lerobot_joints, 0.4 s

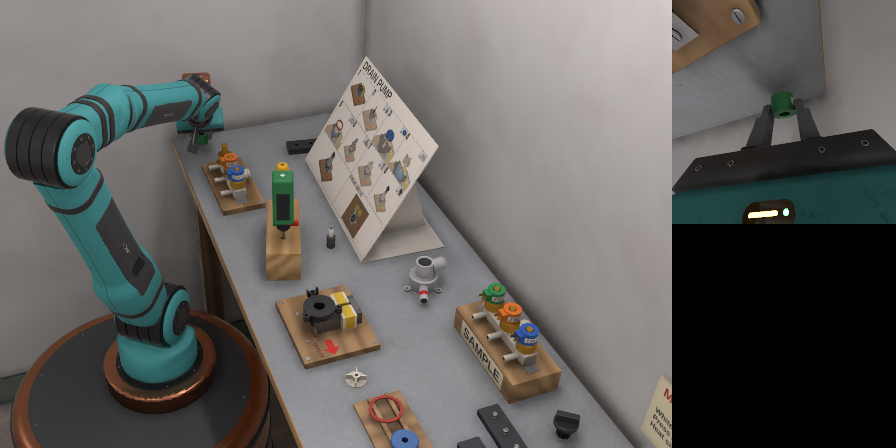R joints -25 -26 139 29 36 -46, 423 234 44, 38 48 -79, -78 62 0, 30. Camera -685 -1194 1112, 60 53 -60, 67 -74 2
{"j1.pos": -24.6, "j2.pos": -25.7, "j3.pos": 139.0, "j4.pos": 28.6, "j5.pos": 35.5, "j6.pos": -45.8, "grip.pos": 27}

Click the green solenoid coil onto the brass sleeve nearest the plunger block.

{"j1.pos": -11.8, "j2.pos": -21.9, "j3.pos": 131.4, "j4.pos": 40.5, "j5.pos": 65.6, "j6.pos": -90.9, "grip.pos": 0}
